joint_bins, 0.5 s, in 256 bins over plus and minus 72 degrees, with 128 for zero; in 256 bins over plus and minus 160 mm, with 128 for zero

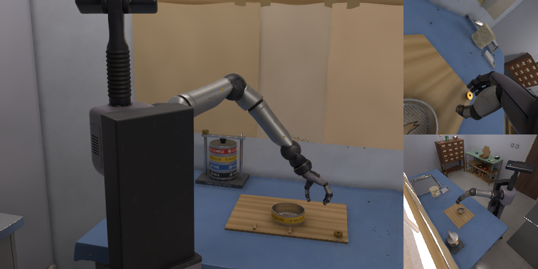R joints 171 70 -111 84 18 -2 31, -136 -650 113, -1 1 -100, -77 -64 0, 41, tips 12 13 104, 18 66 105, 3 66 105, -10 66 102. Torso joints 810. Base. Camera -1193 630 800, 77 -57 -27, -59 -80 0

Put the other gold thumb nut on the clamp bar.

111 155 111 102 220 102 67 129 128 128 128 128 128 128 128 128 128 128 128 128 123 128 128 128
